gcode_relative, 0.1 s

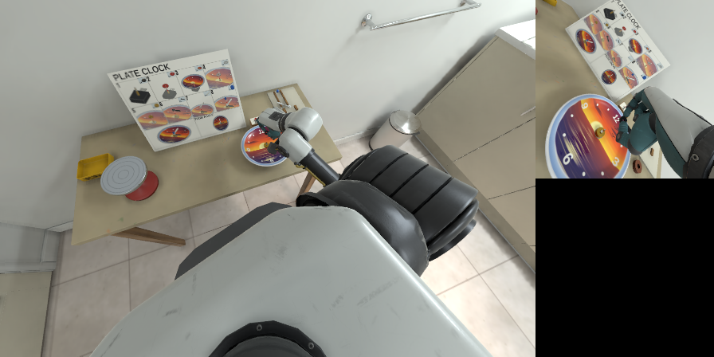R 403 -286 970, 27 -7 -96, 94 21 25, 4, tips 18 33 107, 18 58 109, 7 45 65, -10 43 57, -21 41 52. Base. Head -35 65. Camera 41 -38 1505, 34 -24 -91, -57 -82 0

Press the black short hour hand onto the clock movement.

G91 G1 X0.0 Y0.0 Z0.0 A0.0 B0.0 C0.0 S0.4
